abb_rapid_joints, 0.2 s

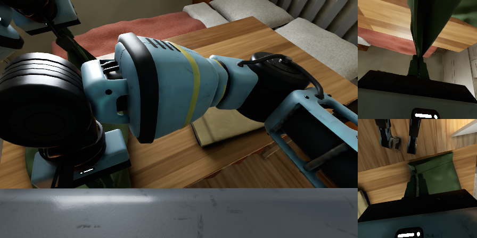R joints 110 -12 -77 104 96 -97 90, 239 141 150, -24 6 -97, -43 89 16, 8. L joints 103 45 -54 105 45 -102 66, 622 311 232, 59 24 -77, -41 91 -3, 3. Torso joints 382. Base. Head 0 58. Camera 193 0 469, 53 0 -85, 0 -100 0
T_ROB_R: MoveAbsJ [109.5,-12.1,-77.2,104.4,95.5,-97.1,90.4], vmax, fine, tool0;
T_ROB_R: g_MoveTo 7.8;
T_ROB_L: MoveAbsJ [102.9,45.0,-54.1,104.7,45.2,-102.4,66.4], vmax, fine, tool0;
T_ROB_L: g_MoveTo 2.7;
Set_torso [381.5];
Set_base [0.0,0.0,0.0];
Set_head [-0.1,57.9];

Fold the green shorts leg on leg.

T_ROB_R: MoveAbsJ [109.5,-11.8,-77.1,104.6,95.6,-97.1,90.4], vmax, fine, tool0;
T_ROB_R: g_MoveTo 5.2;
T_ROB_L: MoveAbsJ [103.0,44.5,-54.2,104.4,45.2,-102.2,66.2], vmax, fine, tool0;
T_ROB_L: g_MoveTo 1.7;
Set_base [-0.5,0.5,0.1];
Set_head [-0.1,57.8];
